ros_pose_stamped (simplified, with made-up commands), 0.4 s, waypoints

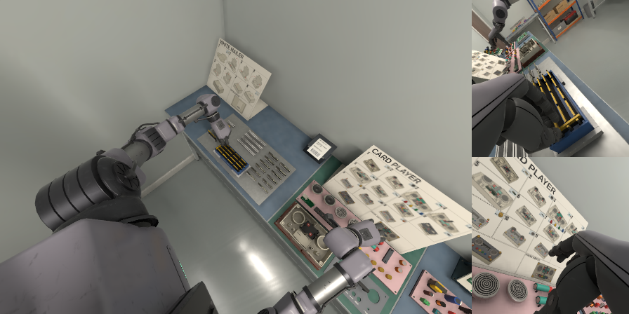R 619 -190 139, 34 -19 -92, 88 -27 38, 96, tips 15 -12 123, 26 105 124, 5 106 125, -16 106 122, -40 102 103. L 379 476 84, 0 -6 -100, -11 99 -6, 7, tips 15 -36 124, 21 -58 125, 5 -57 124, -12 -42 56, -28 -40 51. Base. Camera 193 51 869, 23 36 -90, 84 -55 0
right_pose: {position: {x: 0.6195, y: -0.1897, z: 0.1385}, orientation: {x: 0.792, y: 0.577, z: 0.085, w: 0.181}}
right_gripper: {position: 0.0960}
right_thumb: {thumb_x: 0.0150, thumb_y: -0.0120, thumb_z: 0.1231}
right_index: {index_x: 0.0259, index_y: 0.1054, index_z: 0.1244}
right_middle: {middle_x: 0.0050, middle_y: 0.1063, middle_z: 0.1253}
right_ring: {ring_x: -0.0161, ring_y: 0.1062, ring_z: 0.1217}
right_little: {little_x: -0.0397, little_y: 0.1020, little_z: 0.1032}
left_pose: {position: {x: 0.3786, y: 0.4762, z: 0.0841}, orientation: {x: 0.056, y: -0.998, z: 0.032, w: 0.002}}
left_gripper: {position: 0.0067}
left_thumb: {thumb_x: 0.0148, thumb_y: -0.0359, thumb_z: 0.1240}
left_index: {index_x: 0.0214, index_y: -0.0579, index_z: 0.1253}
left_middle: {middle_x: 0.0050, middle_y: -0.0571, middle_z: 0.1244}
left_ring: {ring_x: -0.0117, ring_y: -0.0425, ring_z: 0.0560}
left_little: {little_x: -0.0277, little_y: -0.0400, little_z: 0.0510}
base: {forward: 0.0000, left: 0.0000, turn_left: 0.000}

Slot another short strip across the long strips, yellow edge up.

right_pose: {position: {x: 0.6193, y: -0.1896, z: 0.1384}, orientation: {x: 0.792, y: 0.577, z: 0.084, w: 0.181}}
left_pose: {position: {x: 0.4064, y: 0.5094, z: 0.0961}, orientation: {x: 0.282, y: -0.959, z: 0.025, w: 0.002}}
left_gripper: {position: 0.0097}
left_thumb: {thumb_x: 0.0148, thumb_y: -0.0353, thumb_z: 0.1240}
left_index: {index_x: 0.0214, index_y: -0.0595, index_z: 0.1254}
left_middle: {middle_x: 0.0050, middle_y: -0.0590, middle_z: 0.1249}
left_ring: {ring_x: -0.0116, ring_y: -0.0399, ring_z: 0.0645}
left_little: {little_x: -0.0275, little_y: -0.0381, little_z: 0.0576}
base: {forward: 0.0001, left: 0.0002, turn_left: 0.000}
